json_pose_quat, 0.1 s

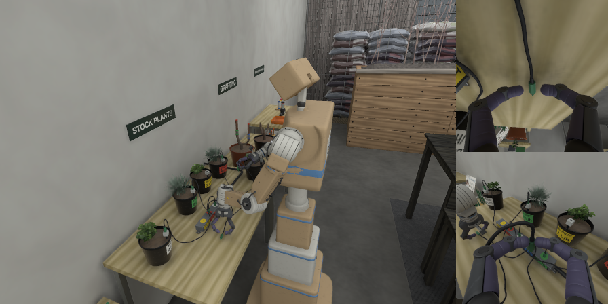R 387 -102 233, 69 63 -34, 67 -74 0, 7, tips 0 -12 130, 0 12 130. L 343 251 15, -1 37 -93, -99 -15 -5, 26, tips 0 21 130, 0 -21 131. Base. Camera -163 1187 983, 39 -82 -42, -91 -40 -5
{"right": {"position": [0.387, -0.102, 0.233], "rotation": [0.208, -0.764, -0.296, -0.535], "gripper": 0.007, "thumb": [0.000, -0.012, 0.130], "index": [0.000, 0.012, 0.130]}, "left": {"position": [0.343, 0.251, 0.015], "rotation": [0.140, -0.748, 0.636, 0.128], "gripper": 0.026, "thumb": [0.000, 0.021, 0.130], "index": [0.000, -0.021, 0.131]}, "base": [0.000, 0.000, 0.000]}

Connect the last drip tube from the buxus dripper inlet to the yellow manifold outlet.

{"right": {"rotation": [0.208, -0.763, -0.295, -0.535], "gripper": 0.000, "thumb": [0.000, -0.005, 0.126], "index": [0.000, 0.001, 0.125]}, "left": {"position": [0.343, 0.256, 0.004], "rotation": [0.139, -0.748, 0.637, 0.126], "thumb": [0.000, 0.022, 0.130]}}
